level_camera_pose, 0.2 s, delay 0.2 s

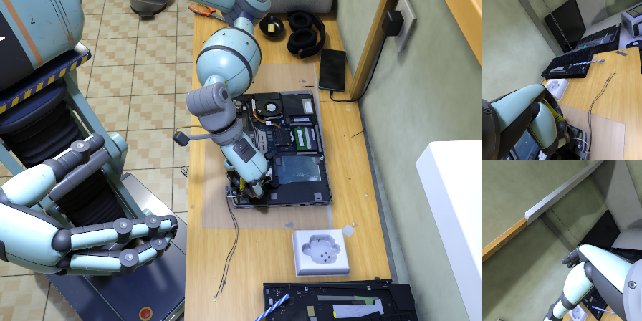R -105 321 184, 69 32 65, 67 8 -74, 96, tips 15 -12 123, 21 106 124, 4 106 125, -13 107 122. L 14 737 412, -1 100 0, -77 -1 64, 1, tips 18 -34 106, 19 -55 108, 6 -44 63, -10 -42 56. Camera 814, 1 84 55, 100 -1 0
R474580296569532565567508426096t500500500i500500500m500500500r500500500 L504684353499600500423499564001t500500500i500500500m500500500r500500500

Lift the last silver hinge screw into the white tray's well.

L504685354500600499401500514000t500495498i501506497m500500501
